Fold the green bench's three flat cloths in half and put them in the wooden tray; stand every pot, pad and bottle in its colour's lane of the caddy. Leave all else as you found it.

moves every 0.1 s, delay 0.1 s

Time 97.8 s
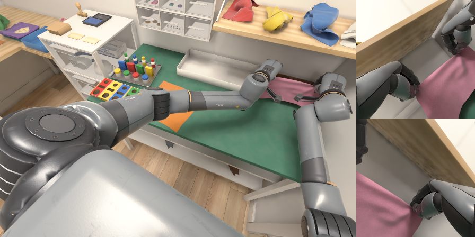C556 R645613366536576554542435563000t516549620i524554624m506556625r487549621e586605243 L602612383542575551452566442000t516451620i525442624m506443624r487446621e483589322

hold
hold
hold
hold
hold
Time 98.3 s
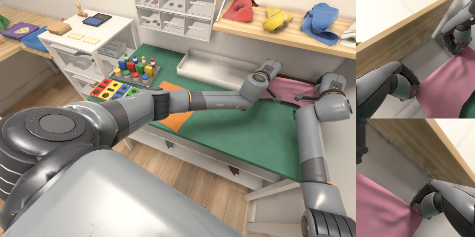C556 R645613366536576554542435563000t516549620i524554624m506556625r487549621e586605243 L602612383542575551452566442000t516451620i525442624m506443624r487446621e483589322

hold
hold
hold
R500501497499500501500 L500501498499500501500
R500502495498500501500 L501502495498499502500
R501503491497500502500 L502502492497499503500
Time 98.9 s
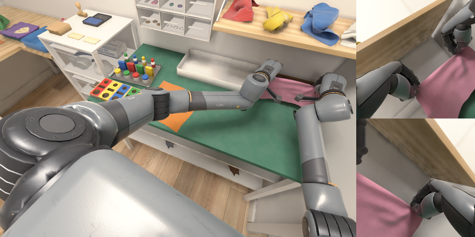C556 R645614365535577553542436564000t516549620i524554624m506556625r487549621e587605242 L602612382541577550452564441000t516451620i525442624m506443624r487446621e483589321

R501504488495500503500 L502503490495498504500
R500505487494500504500 L501505488495498504500
R499506486494499504500 L500506487495498505500
R497506486495499504500 L498506487494498505500
R496506486495500503500 L497505487495499504500
